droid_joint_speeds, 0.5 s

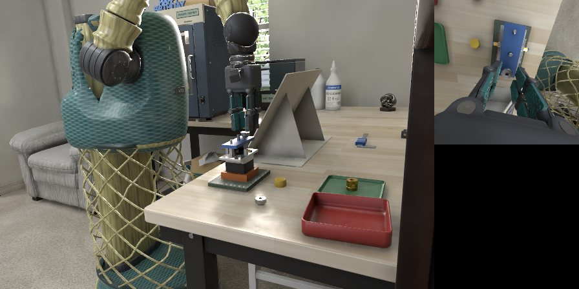R joints 154 -14 -10 130 -146 31 -114, 561 -239 907, 0 0 -100, -99 17 0, 30. Torso joints 545. Camera 902 -1020 1054, -47 85 -23, 88 47 -6

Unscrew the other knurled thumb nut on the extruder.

[0.00, 0.00, 0.00, 0.00, 0.00, 0.01, 1.72, 0.73, -0.001]
